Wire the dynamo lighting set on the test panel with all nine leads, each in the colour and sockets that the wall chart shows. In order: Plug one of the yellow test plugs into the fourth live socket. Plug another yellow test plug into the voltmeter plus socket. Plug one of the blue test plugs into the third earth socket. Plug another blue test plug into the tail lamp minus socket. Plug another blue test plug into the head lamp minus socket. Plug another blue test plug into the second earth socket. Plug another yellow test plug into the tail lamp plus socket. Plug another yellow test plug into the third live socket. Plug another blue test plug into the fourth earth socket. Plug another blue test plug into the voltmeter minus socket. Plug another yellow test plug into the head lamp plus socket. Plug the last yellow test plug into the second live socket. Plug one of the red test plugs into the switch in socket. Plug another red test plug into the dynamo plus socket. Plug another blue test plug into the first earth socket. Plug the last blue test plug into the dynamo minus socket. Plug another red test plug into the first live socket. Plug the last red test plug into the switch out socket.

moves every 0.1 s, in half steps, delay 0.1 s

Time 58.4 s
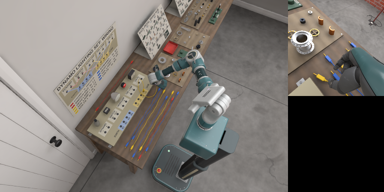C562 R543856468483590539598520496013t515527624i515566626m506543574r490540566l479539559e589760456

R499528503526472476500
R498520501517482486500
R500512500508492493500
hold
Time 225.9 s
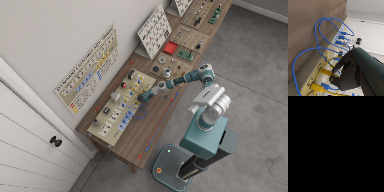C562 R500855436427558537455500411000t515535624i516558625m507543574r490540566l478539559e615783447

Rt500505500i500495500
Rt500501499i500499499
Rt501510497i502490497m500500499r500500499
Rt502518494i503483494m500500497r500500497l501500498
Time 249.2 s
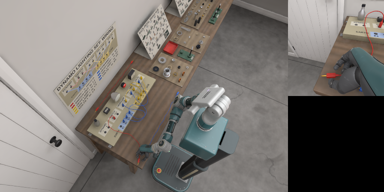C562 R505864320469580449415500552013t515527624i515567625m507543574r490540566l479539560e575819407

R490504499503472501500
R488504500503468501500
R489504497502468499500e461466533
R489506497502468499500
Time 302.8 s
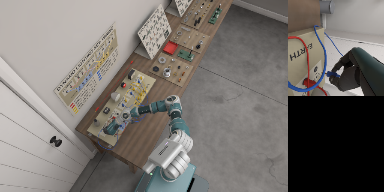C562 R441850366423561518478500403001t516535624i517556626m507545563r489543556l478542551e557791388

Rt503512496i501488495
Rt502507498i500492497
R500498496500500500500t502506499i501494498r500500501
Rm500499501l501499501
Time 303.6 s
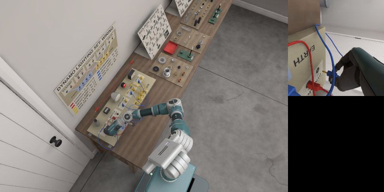C562 R441852366421558519474497403001t517534624i516557626m507544564r490543557l478541552e559794386

R497508495504500503500
R498508497
R501510497
R503508496
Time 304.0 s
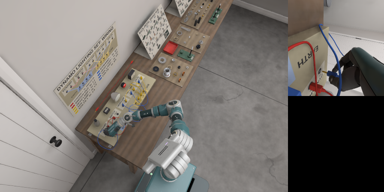C562 R440854366420557521474498403001t516534624i516557626m507544565r490543558l478541552e559796384

R501508497
R501506497
R501506497
hold
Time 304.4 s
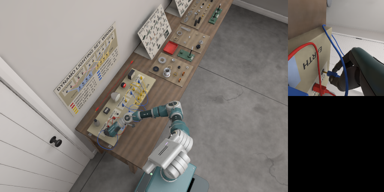C562 R440856366420557521474498403001t516534624i516557626m507544565r490543558l478541552e559798383

hold
hold
hold
R502500499t501508498i501491497l500500501
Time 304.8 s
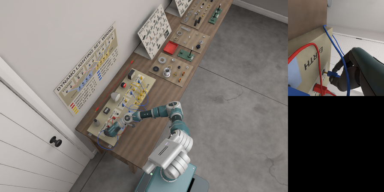C562 R440857366420556521474498403001t516534624i516557626m507544565r490543558l478541552e559798383

R501502502t502513496i502486495
R501508502t502516495i503484494m500501499r500500499l500500499
R502512499t502517494i503482493m500501498l500501499
R503518501t501521492i504478490
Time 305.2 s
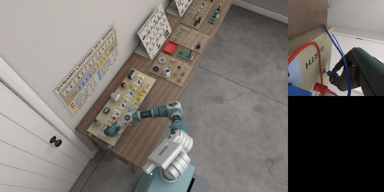C562 R440857367420556521474498403001t516535624i516557626m507544565r490543558l478541553e559798383

R502522503t503524490i505474488r500501499l500501499
R500522504t504527489i506471486
R501524506t504529486i506468483
R502526508t505532484i507465480
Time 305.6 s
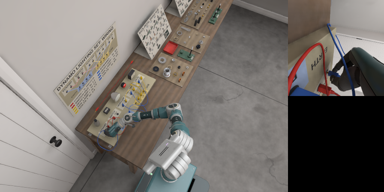C562 R440859367420556520474498403000t514536624i516557626m507545563r490543556l478542551e558800381

R502526508
R504522507
R507522508
hold
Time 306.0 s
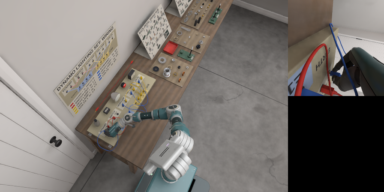C562 R440860367419555520475497403000t510538623i516558626m507545563r490543556l478542551e558802380

hold
hold
R501508502t509527488i507466483r500499500l501499501
R500500496t508514495i504480491m500498503r500499502l501498503
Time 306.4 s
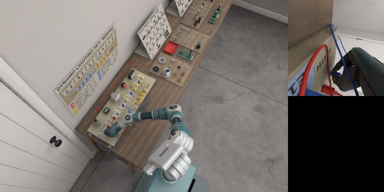C562 R441861367419555520475497403000t509539622i516558626m507545563r490543556l478542551e559802380

R500500496t506498501i501498498m499499508r500499505l501498506
R501500497t505492502i499505499m499499509r500498508l501498507
R501490497t504492501i498505499m500500507
R498472497t502493501i498505500m500500502r500498503
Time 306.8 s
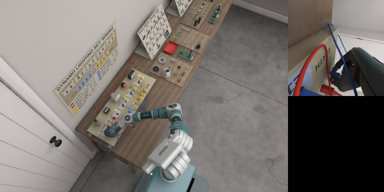C562 R441861367420557520474498403004t515533624i516561625m506543572r490541563l479539558e559800381

R494464494t500498500i499502500m500500502r500500502l500500501
R494470494
R497484495i500499500r500500501
R498494497t500501500
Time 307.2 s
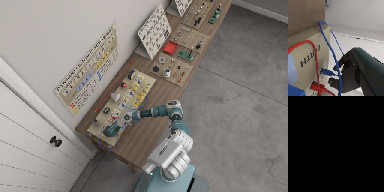C562 R440855366420556521474499403009t515529624i515564625m506543574r490540566l478539559e559797384

hold
R501498497t500503500i500498500
Rt500505500i501496500
hold
Rt500504500i501496500
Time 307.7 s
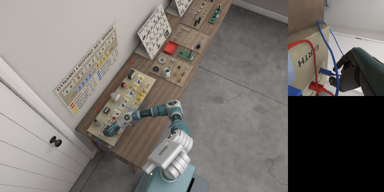C562 R440854366420557521474498403004t515533624i516561625m506543574r490540566l478539559e558796384

Rt500504500i500496500
Rt500504500i500496500
Rt500505500i500496500
Rt500499500i500496500
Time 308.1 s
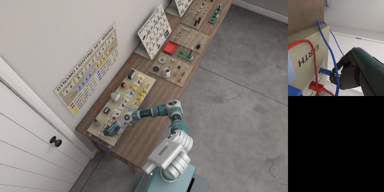C562 R440854366420556521474498403000t515537625i516556625m506543574r490540566l478539559e558796384

Rt500504499i500497499
Rt501514495i502488495m500500498r500500498l501500498
Rt502523491i503480491m500500497r500500497
Rt503525490i504478490m500500497r500500497l501500497
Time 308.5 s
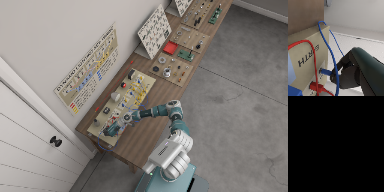C562 R440854366420557521474498403000t515538624i517554625m506543573r490540565l479539558e558796384

Rm500500497r500500497
R501506497m500500497r500500497l501500497
R499508498m500500497r500500497
R502512499t503521491i503481491m500500497r500500497l500500498
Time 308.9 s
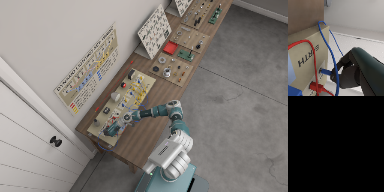C562 R440854366420556521474498403000t514539624i517554625m506544569r490540561l479539555e558796384

R503518501t503523490i503479490m500500497r500501497l500500498
R502522503m500500497l500501498
R503524505m500500497r500501498
R503530505m500500497l500501499
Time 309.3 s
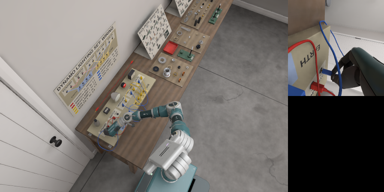C562 R440855367419555520474498403000t513540624i517554625m506544566r490541558l479540553e558798383

R504532507
R501528506m500501498r499501499l500501499
hold
hold
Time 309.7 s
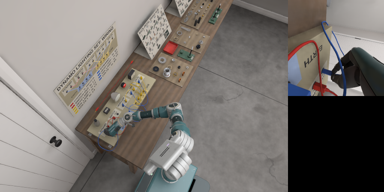C562 R440856367419555520474497403000t513540624i517554625m506544563r490541557l478541551e559799382

R500512500t504519492i503481491m500500501r500501500
R500502496t503507497i501493497m500500504r500500502l501499502
R500500496t502493500i498507500m500499508r500499506l501498506
Rt501488500i498512500m500499507l501498507
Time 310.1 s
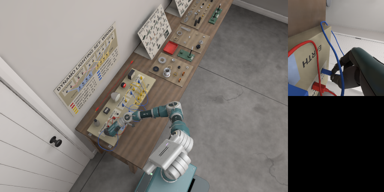C562 R440856367420556520474498403000t514539624i517555625m506545565r490542558l479540552e559798383

R504496495500500500500t501487500i498513500m500500504l500499505
R506488494497504502500i499509500m500500502r500500502l500500503
R510478494489514504500t500498500i499503500m500500502r500500502
R514472492479526507500i500499500m500500502r500500502
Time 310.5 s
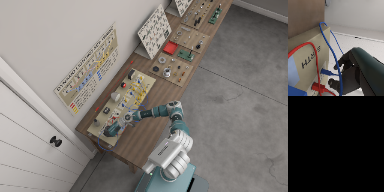C562 R441855367420556521472496404014t515526624i515568625m506544571r490541563l479539559e560797384

R514466492468534509500m500500502r500500502
R510462494460540511500m500500502
R502458499457544508500
R495460503456546507500
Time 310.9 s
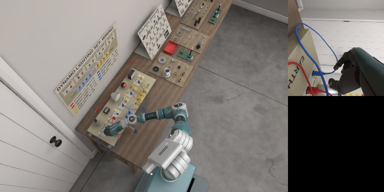C562 R443848366423558527450472418013t515527624i515567625m507544574r490541565l479539559e567799381

R486460508456544504500
R483462510455542502500
R478462514454542500500
R477468515452542497500
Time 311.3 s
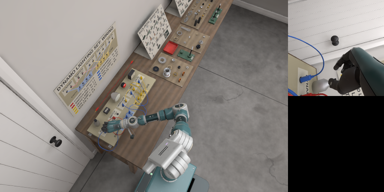C562 R441840369431566530430449450013t515527624i515566625m507544574r490541566l479539559e569799381

R473470517451540495500
R470470517450538493500
R471472518451536491500
R470474519451536486500
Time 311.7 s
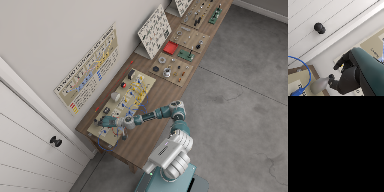C562 R436835372442578522419442492013t515527624i515566625m507544574r490541566l479539559e563796384

R469476522450534484500
R469478522449532483500
R467480523448530481500
R469480522449528478500e445462521
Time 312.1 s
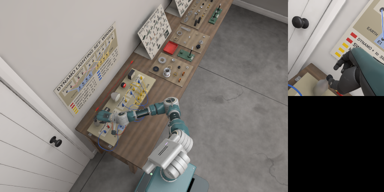C562 R430831377455589503415456531013t515527624i515566625m507544574r490541566l479539559e554792387

R470482524450524475500e444458520
R473482522451522474500
R478484514457516476500
R484484509466512480500
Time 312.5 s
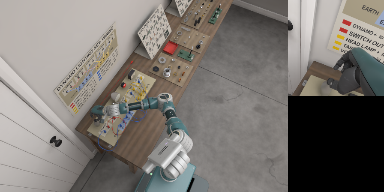C562 R424828381470592477418487555013t515527624i515566625m507544574r490541566l479539559e543785391

R491486505480506488500
R497488499493502495500
hold
R503496496500500500500
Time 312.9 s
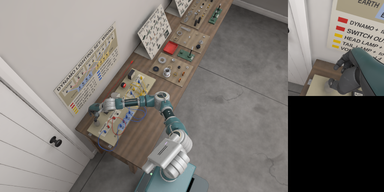C562 R422825382476591466419500559013t515527624i515566625m507544574r490541566l479539559e537782391

R501500497
hold
hold
B500496500
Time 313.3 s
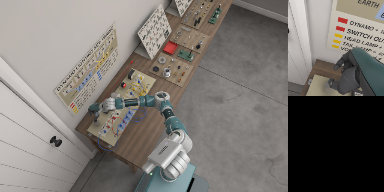C562 R422825382476591466419501559013t515527624i515566625m507544574r490541566l479539559e537782391

B500489500
B501480500
B501471500
B501464499
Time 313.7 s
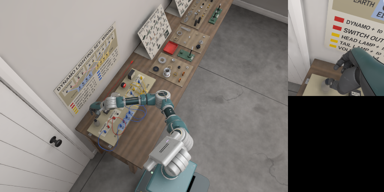C562 R424825386476591466419500559013t515527624i515566625m507544574r490541566l479539559e539782395

B501459499
B501455499
B501452500
B501450500
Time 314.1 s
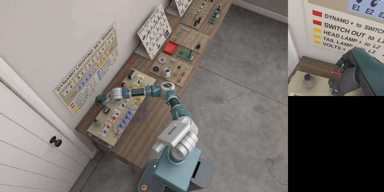C562 R433826402475591466420501559013t515527624i515566625m507544574r490541566l479539559e547782410

B502451500
B502452499
B502455499
B501460500
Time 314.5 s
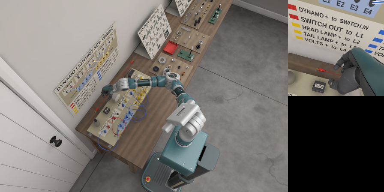C562 R442826421475591466420501559013t515527624i515566625m507544574r490541566l479539559e556782428

B501466500
B500472500
B500479499
B500488500
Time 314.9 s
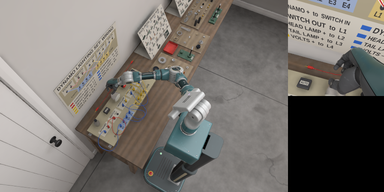C562 R448825433475591466420501559013t515527624i515566625m507544574r490541566l479539559e563782441

hold
hold
hold
hold
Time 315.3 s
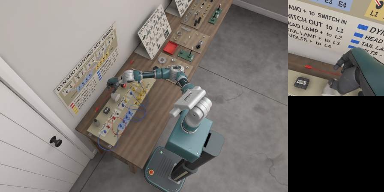C562 R449825434475591466420501559013t515527624i515566625m507544574r490541566l479539559e564782444

hold
hold
hold
hold
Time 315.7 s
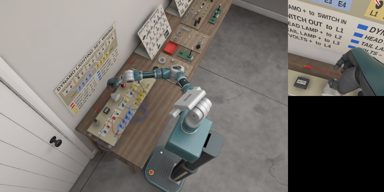C562 R449826434475591466420501559013t515527624i515566625m507544574r490541566l479539559e564782444

hold
R478506485t500503500i500498500
R454516471
R428530458498502501500t501507499i501494499m500500498r500500498l500500498
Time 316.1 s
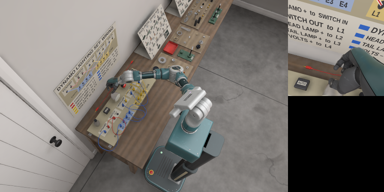C562 R447826433475591466420500559011t515529624i515566625m507544574r490541566l479539559e563783443

R415540451t500499500i500501500m499500500r500499501l501500500
R414550449499502503500t500503499i500497499r500499500
R418558452497502504500t500498501i499501501m500500501r500500501l500500501
R431572458497504504500t500502500i500498500
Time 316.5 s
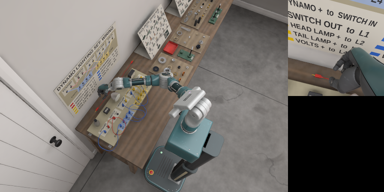C562 R429836424474590465420501560006t515532623i516563624m506544574r490540566l479539559e547788434

R441582464t501507498i501493498m500500497r500501498l500500498
R460594474499504503500t500499500i500501500m500500501r500500501l501500500e447522438
R477596483i499503501m500500501r500500501l500500501e458518446
R492580493500502504500l500500501
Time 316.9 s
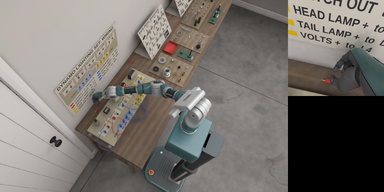C562 R418853417472589463422501562003t515534623i516561624m506543573r490540565l479539559e534793421

R500556496
R503528498501502502500
hold
R501498497
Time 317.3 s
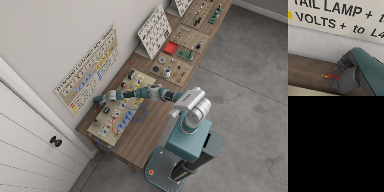C562 R417863417470588464422500563008t515530624i515564625m506544574r490540566l478539560e530796415

hold
hold
R501502497
R501506497500502500500
R501510497500504500500
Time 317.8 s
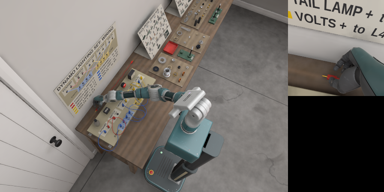C562 R417864417470588464422500563008t515530624i515564625m506544574r490540566l478539560e530796414

R501510497
R503510496500502500500
R503510496
R503510496
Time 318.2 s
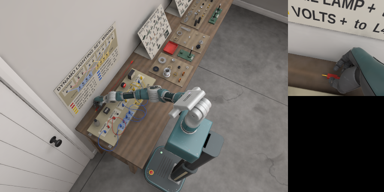C562 R417866417470588464424500565008t515530624i515564625m506544574r490540566l478539560e529797413

R501510497
R501510497
R503508496
R504508495
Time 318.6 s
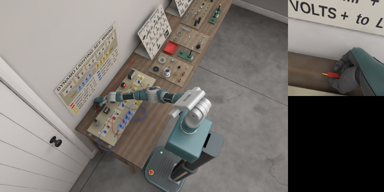C562 R416869417469588464424500565008t515530624i515564625m506544574r490540566l478539560e528797411

R503498496
Rt499499501
Rt499498501
hold
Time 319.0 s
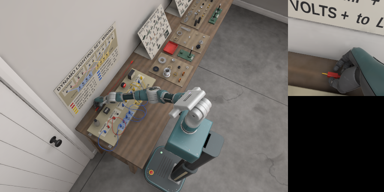C562 R416869417470588464424500565008t515530624i515564625m506544574r490540566l478539560e527797410

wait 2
Rt500504500i500497500
Rt500506500i501495500
hold
R503500496t500506500i501495500
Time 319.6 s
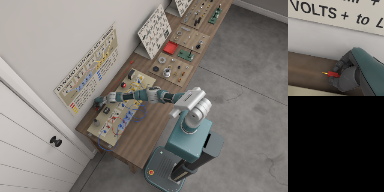C562 R417869417470588464424500565003t516533625i516561625m506544574r490540566l478539560e527797410

Rt499506499i500495500
Rt500505498i500496498
Rt500509496i501491496m500500498r500500498l500501498
Rt501515494i503487494m500500497r500500497l501500497
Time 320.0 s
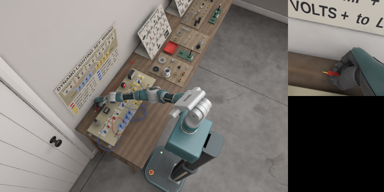C562 R417869417470588464424500565001t516535625i516559625m506544574r490540566l478539559e527797410

Rm500500497r500500497l501501497
R503498496500500500500t500510497i501492497m500500497r500500497l501501497
Rt500505499i500495499m500500497r500500497
Rm500500497r500500497l500500498
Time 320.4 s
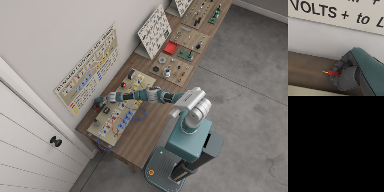C562 R417869417470588464424500565000t516536624i516559625m506544570r490540562l479540556e527797410

Rm500500497r500500497l500500498
Rm500500497r500501498
hold
hold
hold
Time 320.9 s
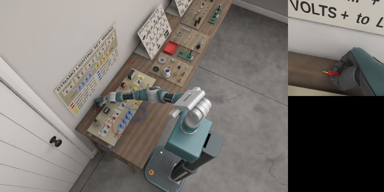C562 R417869417470588464424500565001t516536624i516559625m507544566r490541559l479540553e527797410

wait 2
R506480494t500507498i501492498m500500499r500501499l500501499
R508458493t500508497i501491497m500501498
R509422495t500510497i501490497r500501498l500501498
R510396494m500501498
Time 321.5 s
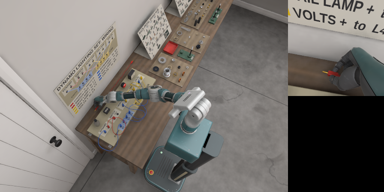C562 R417864417470588464424500565001t516536624i516558625m507545565r490542558l478541552e530797413

R513372495t501511497i502490497r499501498e529472557
R512360498499502503500t501513496i502487496e524462555
R513356502500504504500t501515495i502485494
R514356504500504504500t502517494i503483493
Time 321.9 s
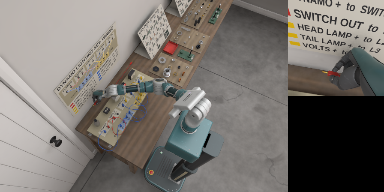C562 R420837417468588465424499566001t515536624i516558626m507545563r490543556l478542551e537793424

R517356509500506509500t502519493i504481492
R517356514500508512500t502522491i504480491e517460539
R521360518501510513500e516458537
R522358522502510515500t503521492e516458532
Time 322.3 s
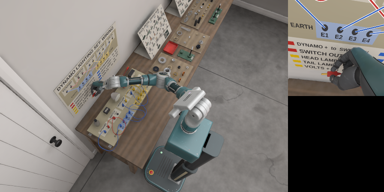C562 R423808420461586467428494569000t514537624i523556625m507545563r490543556l478542551e541785433

R526360527501512518500t507520493i495481491e517460530
R528360530501514518500t511517494i495481491e516460528
R530360534502514520500t513509497i493486493m500500499e515460526
R530362538502514520500t508504499i494494497e514460524
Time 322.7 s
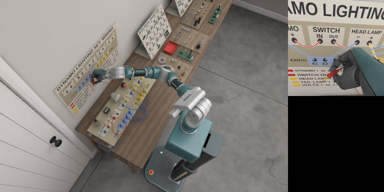C562 R428779426448580472436485575000t508540623i520556625m507545563r490543556l478542551e545777439

R532364542503516521500t506510497i501492497e514460522
R534364545503516521500t499513496i501492498e513458520
R536364548503516521500t498512496e512458518
R537366550500516521500e512454518
